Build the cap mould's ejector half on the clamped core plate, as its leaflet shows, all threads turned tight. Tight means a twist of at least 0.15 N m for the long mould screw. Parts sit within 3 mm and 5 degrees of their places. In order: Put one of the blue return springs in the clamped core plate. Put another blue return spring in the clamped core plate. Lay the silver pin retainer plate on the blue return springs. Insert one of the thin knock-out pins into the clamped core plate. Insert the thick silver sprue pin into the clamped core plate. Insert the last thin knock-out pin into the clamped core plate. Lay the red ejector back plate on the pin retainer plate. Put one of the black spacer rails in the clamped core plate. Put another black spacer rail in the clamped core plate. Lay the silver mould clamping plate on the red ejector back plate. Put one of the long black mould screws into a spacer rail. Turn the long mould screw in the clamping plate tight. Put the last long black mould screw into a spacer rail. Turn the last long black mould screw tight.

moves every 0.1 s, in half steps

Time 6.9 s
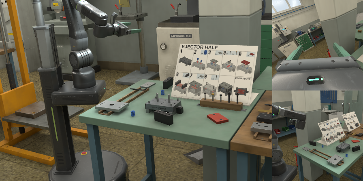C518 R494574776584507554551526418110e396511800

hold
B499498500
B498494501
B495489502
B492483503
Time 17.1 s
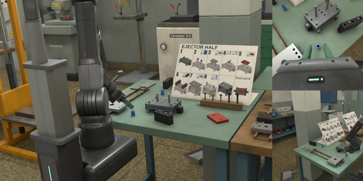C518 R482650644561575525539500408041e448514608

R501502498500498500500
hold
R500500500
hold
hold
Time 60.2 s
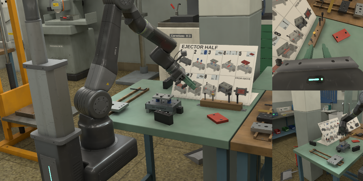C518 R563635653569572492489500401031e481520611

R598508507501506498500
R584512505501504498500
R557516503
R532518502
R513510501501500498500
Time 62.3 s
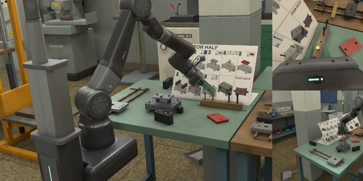C518 R583644653569572490486500401031e497530617

R503510499
R500502500
hold
R496498499498500499469
hold
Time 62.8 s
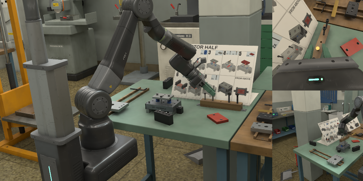C518 R584646653569572490486500401031e499531618

hold
hold
hold
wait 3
R498488499
R498474499
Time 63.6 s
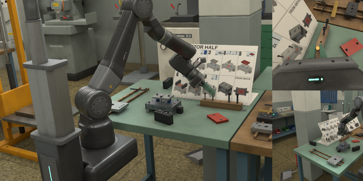C518 R584645653569572490486499401013e498531618

R498462499
R496456499
R481458499
R462464498500498500500
R434466498499496502500
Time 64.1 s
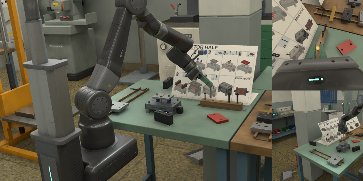C518 R580635653569572490487499401013e491525613

R413468498499494502500
R397470498499492502500
R391474498499490502500
R389474499499488502500
R389476499499488502500
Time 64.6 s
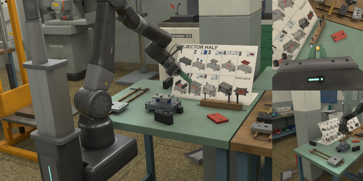C518 R552627653569572496495499400013e471516605

R389478499500486500500
R390480500501484498500
R399488499501484498500
R412496500502486501500
R439506502502490501500
